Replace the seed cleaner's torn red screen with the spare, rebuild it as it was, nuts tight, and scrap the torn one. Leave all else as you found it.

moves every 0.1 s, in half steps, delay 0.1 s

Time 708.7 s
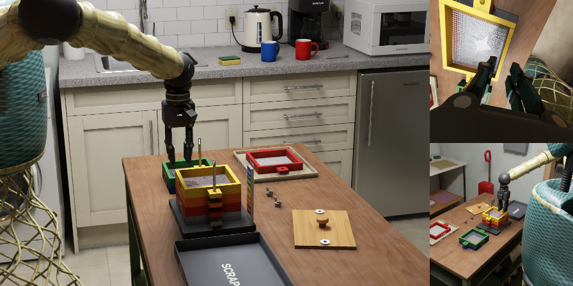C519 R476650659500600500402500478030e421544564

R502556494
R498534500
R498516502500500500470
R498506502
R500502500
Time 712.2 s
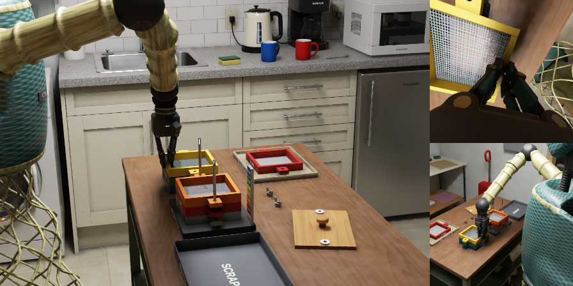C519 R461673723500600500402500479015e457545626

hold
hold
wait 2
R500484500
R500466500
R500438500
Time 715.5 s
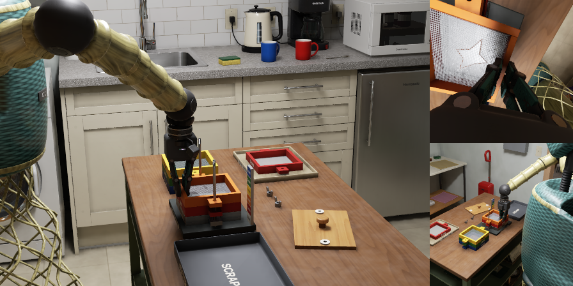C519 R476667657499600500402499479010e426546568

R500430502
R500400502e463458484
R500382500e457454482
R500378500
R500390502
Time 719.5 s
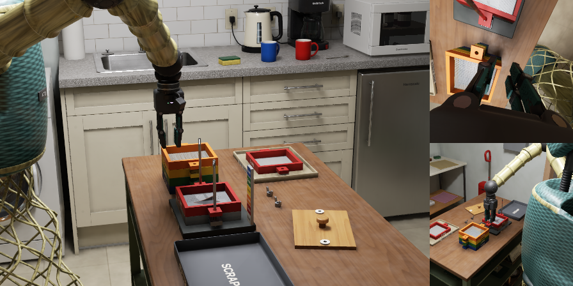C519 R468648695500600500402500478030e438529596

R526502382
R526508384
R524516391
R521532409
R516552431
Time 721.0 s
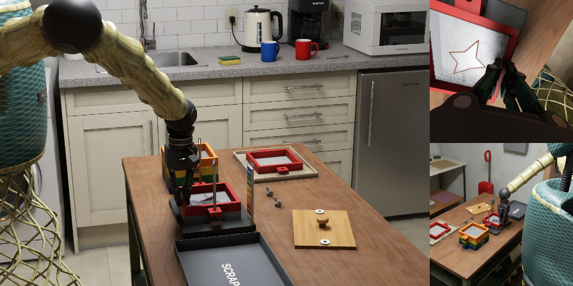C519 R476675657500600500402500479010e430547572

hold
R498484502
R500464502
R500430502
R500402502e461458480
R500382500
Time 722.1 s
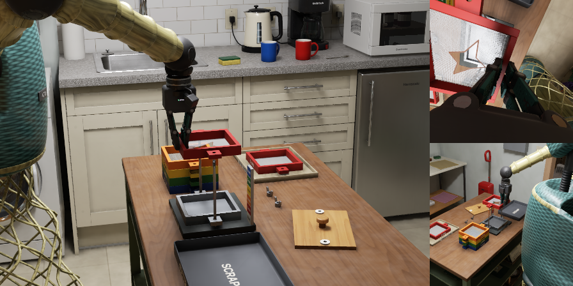C519 R476630656500600500402500478010e412528566

R515468437
R521492411
R524504391
R526508382500502498500
R526510380
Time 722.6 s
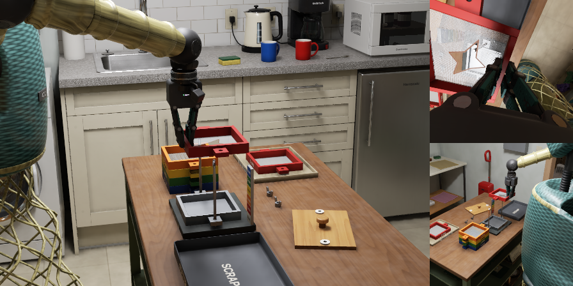C519 R481627631499600501402500479010e399533552

R526512380
R528518380
R528530382
R524548391498502498500
R521566401
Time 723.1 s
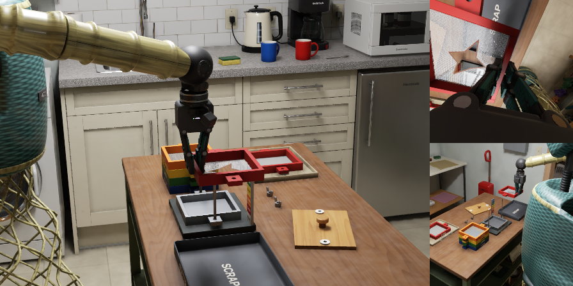C519 R488635599500600501402500480010e388544542

R520584417
R516600433
R511612451
R506620468
R503620484
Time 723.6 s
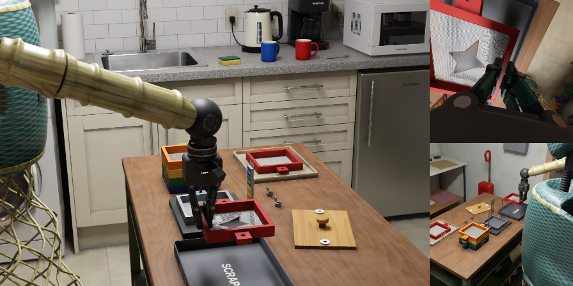C519 R492662582499600500402499480010e391555540

R502614494
R500594500
R500568504e522532505
R500538504
R498518504500500500516
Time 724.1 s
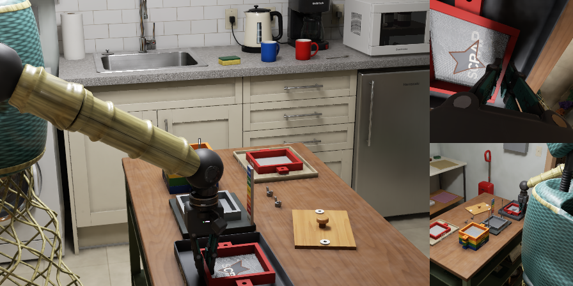C519 R492685581500600500402500480010e398564541

hold
R500504502
R500500502
hold
hold
hold
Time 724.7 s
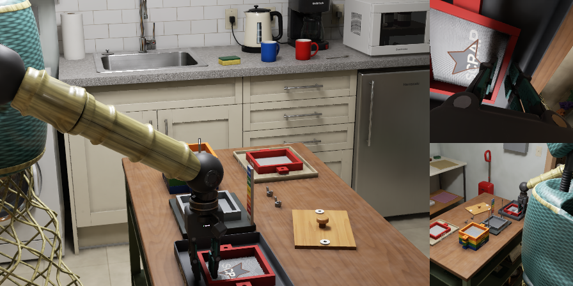C519 R492686581500600500402500480026e399564542

R500482502
R500460502
R500424502
R500396504
R505378512
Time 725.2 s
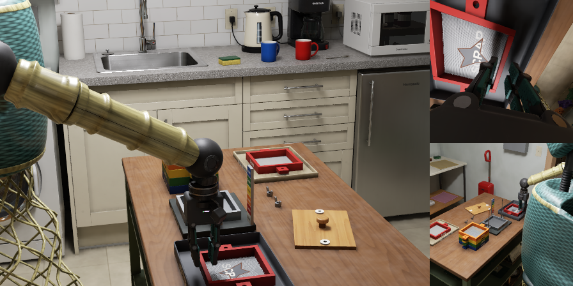C519 R492671581500600500402500480026e393559540

R507374526
R510378545
R513386563
R519404585
R522424605
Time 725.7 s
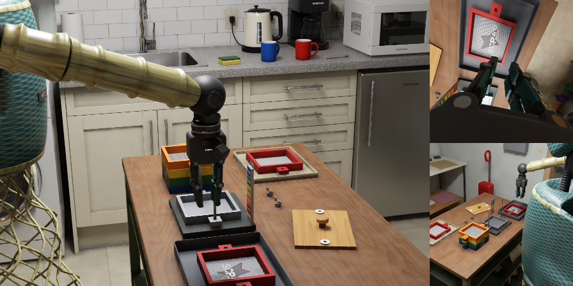C519 R495640595500600500402500480026e393545544

R525450619
R527472625500500500500
R527490627
R527500629
R525506631
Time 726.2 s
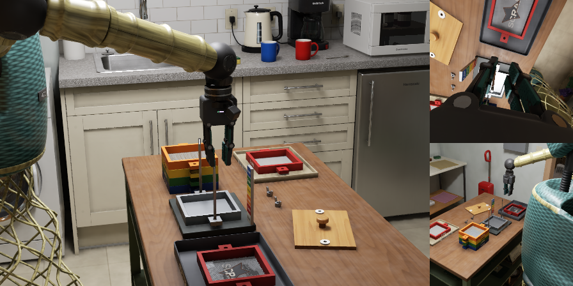C519 R502633628500600499402500480026e412536561

R525508631
R527508629
R527508629
R527510629
R527508629502498498500
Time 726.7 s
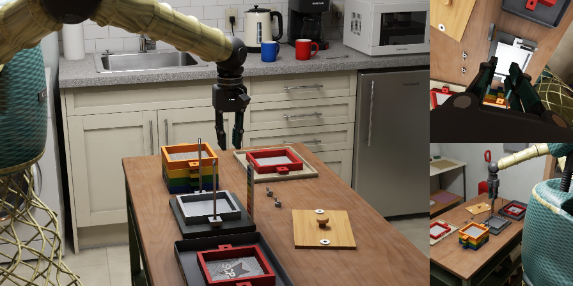C519 R510635663499600499402499480026e432533584

R527508629
R527508629
R527510629
R527508629
R527508627
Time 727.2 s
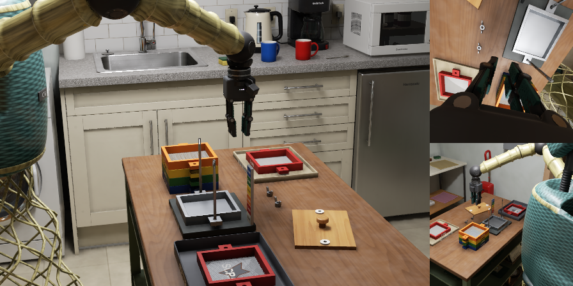C519 R517638699500600500402500479026e448535611

R527508627
R527512627
R527516629500498498500
R527526627e530536617
R527538621e526544615
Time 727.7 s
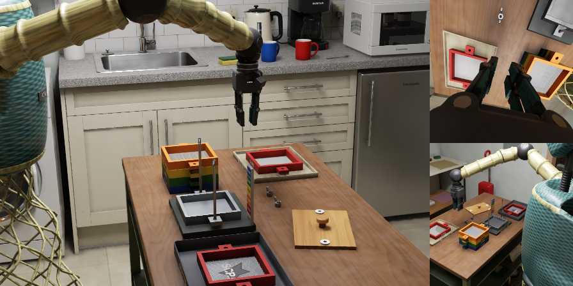C519 R524642733500600499402499478026e459543642

R524552609e522554605
R521566595e517560595
R518588577e514570581
R513602557e514578565
R508596532e508566540
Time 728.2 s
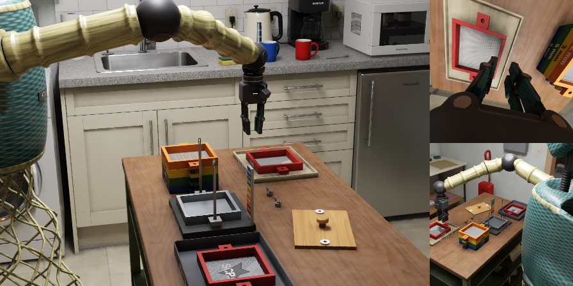C519 R529662758499600499402499479026e464562667

R505574510e505546518
R502544500e504528508
R502522498e502514502
R502508498e500502498
hold
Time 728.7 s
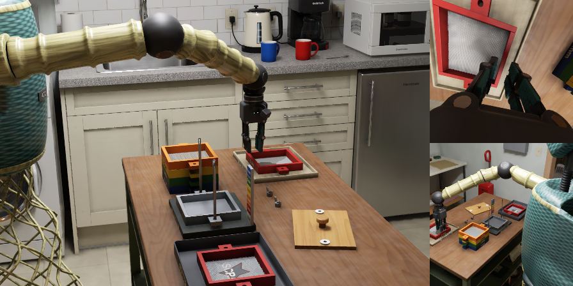C519 R530674760500600500402500479026e465569670

hold
hold
R500500500
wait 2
R500500498
hold
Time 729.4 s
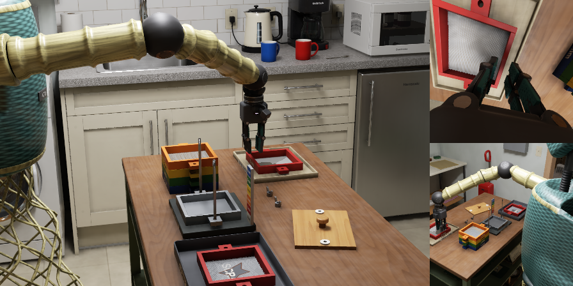C519 R530674759500600500402500479026e465569670

hold
hold
R500512494
R499526488
R499538488
R498540494
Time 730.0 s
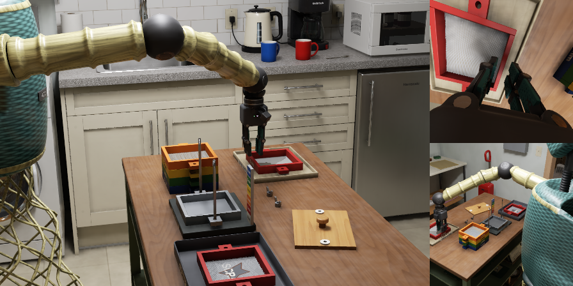C519 R530677757500600500402500479026e465572669

R498532500
R500516500
R500506500
hold
hold
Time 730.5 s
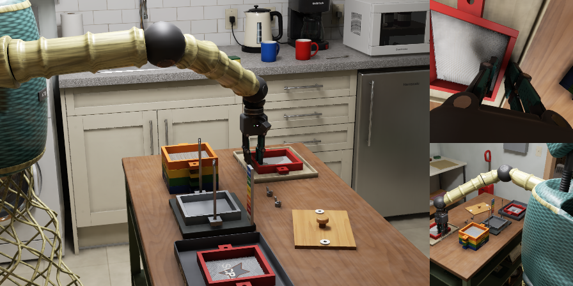C519 R530683757500600500402500479026e466575669

R500498500500500500474
hold
hold
hold
hold
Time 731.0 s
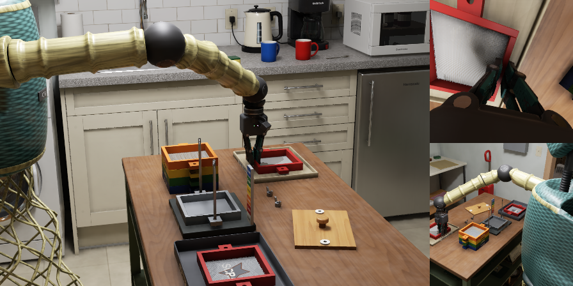C519 R530683757500600500402500479010e466575669

hold
R500484500
R498464498
R496430492
R491402484e492428470
R480390465e489414451
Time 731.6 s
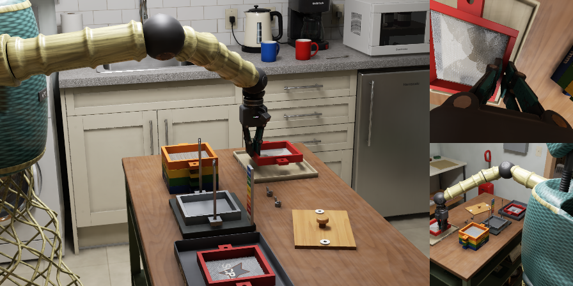C519 R529670755501600500402501479010e465565665

R469396442e486412429
R457414418e481416405
R449434403e476426393
R444446395e470434389
R442452393e464438392
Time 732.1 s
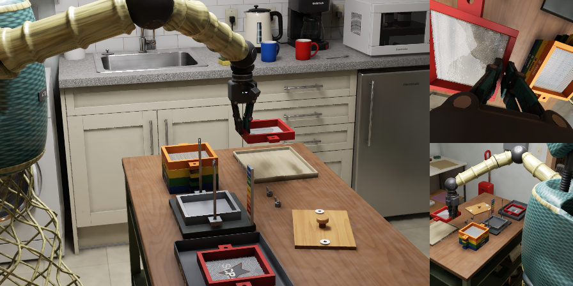C519 R517649734501600500402501479010e459543640

R442452393e460444392
R442454393e454448394
R444454391e448452395
R442454391e442458395
R442454393e438462395
